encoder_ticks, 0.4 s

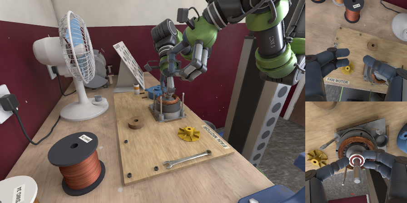R joints -30 17 96 29 -84 137, 509 88 93, 0 0 -100, -21 -98 0, 24, tips 0 -21 129, 12 19 130, -12 21 131. L joints 14 5 127 49 -97 94, 557 233 218, 57 -2 -82, 11 -99 10, 26, tips 0 22 129, 12 -21 131, -12 -21 131. Torso joints 703. Base. Camera 721 562 322, -27 -86 -44, -95 32 -3
1706,2242,3140,2373,1087,3602,24,0,-21,129,12,19,130,-12,21,131,2207,2104,3494,2608,941,3113,26,0,22,129,12,-21,131,-12,-21,131,703,0,0,2048

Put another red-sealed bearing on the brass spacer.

1705,2242,3141,2373,1087,3602,21,0,-20,128,12,19,130,-12,19,130,2207,2104,3495,2609,941,3113,25,0,22,129,12,-21,131,-12,-21,131,703,0,0,2048
